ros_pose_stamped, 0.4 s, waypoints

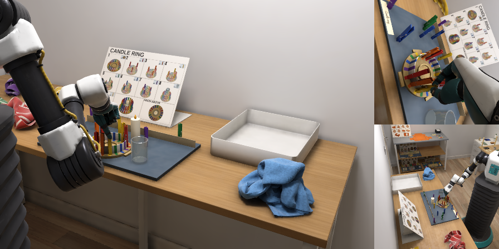R 370 -336 95, 11 -27 -96, 98 18 6, 0, tips 14 40 123, 16 54 125, 7 45 63, -10 43 56, -22 42 51. Base. Camera -816 -521 586, 93 -5 -36, -4 -100 3
pose: {position: {x: 0.3697, y: -0.3355, z: 0.0952}, orientation: {x: 0.636, y: 0.758, z: -0.070, w: 0.129}}
gripper: {position: 0.0000}
thumb: {thumb_x: 0.0144, thumb_y: 0.0396, thumb_z: 0.1234}
index: {index_x: 0.0163, index_y: 0.0542, index_z: 0.1248}
middle: {middle_x: 0.0068, middle_y: 0.0453, middle_z: 0.0628}
ring: {ring_x: -0.0099, ring_y: 0.0435, ring_z: 0.0557}
little: {little_x: -0.0219, little_y: 0.0420, little_z: 0.0507}
base: {forward: 0.0000, left: 0.0000, turn_left: 0.000}

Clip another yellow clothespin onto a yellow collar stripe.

pose: {position: {x: 0.3688, y: -0.3358, z: 0.0921}, orientation: {x: 0.636, y: 0.758, z: -0.071, w: 0.126}}
thumb: {thumb_x: 0.0143, thumb_y: 0.0390, thumb_z: 0.1235}
index: {index_x: 0.0163, index_y: 0.0548, index_z: 0.1248}
middle: {middle_x: 0.0068, middle_y: 0.0445, middle_z: 0.0624}
ring: {ring_x: -0.0100, ring_y: 0.0437, ring_z: 0.0555}
little: {little_x: -0.0215, little_y: 0.0420, little_z: 0.0507}
